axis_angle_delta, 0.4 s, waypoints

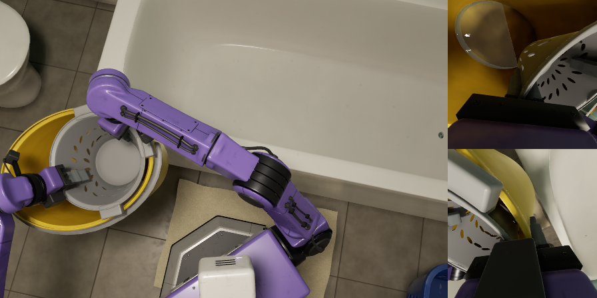R 502 -20 739, -5 5 -100, 40 -91 -6, 33. L 471 142 714, 0 -55 -84, -8 -84 54, 11. Camera 168 -53 1715, 17 -13 -98, -55 -84 1

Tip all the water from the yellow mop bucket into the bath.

right position: 1.4 -6.3 6.3; rotation: -0.74 -0.14 -0.66 13.4; gripper: 0.0
left position: 3.9 -6.4 3.8; rotation: -0.75 -0.14 -0.65 13.6; gripper: 0.0
